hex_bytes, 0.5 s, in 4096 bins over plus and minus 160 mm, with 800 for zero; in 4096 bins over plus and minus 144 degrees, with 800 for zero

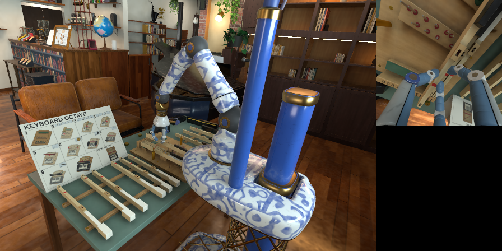R -113 548 1089, 0 100 1, -60 1 -80, 22, tips 0 -8 146, 21 14 146, -21 14 146. Base. Camera 650, 3 38 92, 100 -8 0

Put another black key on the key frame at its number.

80880891D811803800F21800800800800800800800800800800800800
